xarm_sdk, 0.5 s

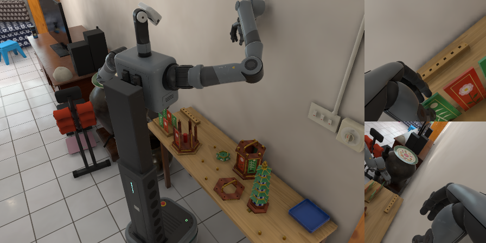R 520 -222 750, 1 -1 -100, 40 92 0, 38, tips 17 20 123, 26 74 125, 6 74 124, -13 40 67. L 473 339 125, 4 -1 -100, -95 31 -4, 20, tips 16 -28 124, 25 -65 125, 6 -65 124, -13 -40 66. Base. Camera -812 -994 1345, 60 54 -59, 65 -76 -4
right.set_servo_cartesian([520.0, -221.8, 750.2, -179.8, 0.5, 156.3])
right.set_gripper_position(336)
right.move_thumb(17.1, 19.6, 123.2)
right.move_index(26.0, 74.0, 124.5)
right.move_middle(5.6, 74.1, 124.1)
right.move_ring(-13.1, 40.2, 66.7)
left.set_servo_cartesian([473.3, 338.6, 125.4, -177.5, 0.1, -108.2])
left.set_gripper_position(180)
left.move_thumb(16.4, -28.4, 123.8)
left.move_index(25.1, -65.0, 125.1)
left.move_middle(5.6, -65.4, 124.2)
left.move_ring(-13.1, -40.1, 66.4)
base.move(0.0, 0.0, 0.0)

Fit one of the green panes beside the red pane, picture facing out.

right.set_servo_cartesian([519.6, -221.8, 750.3, -179.8, 0.5, 156.3])
right.set_gripper_position(339)
right.move_thumb(17.3, 20.0, 123.2)
right.move_index(26.5, 74.2, 124.5)
right.move_middle(5.6, 73.3, 124.1)
right.move_ring(-13.3, 40.0, 66.2)
left.set_servo_cartesian([473.7, 338.6, 124.7, -177.5, 0.2, -108.2])
left.set_gripper_position(80)
left.move_thumb(16.4, -34.4, 123.8)
left.move_index(24.1, -58.0, 125.1)
left.move_middle(5.6, -61.3, 125.2)
left.move_ring(-13.4, -40.7, 65.7)
base.move(-0.1, 0.0, 0.0)
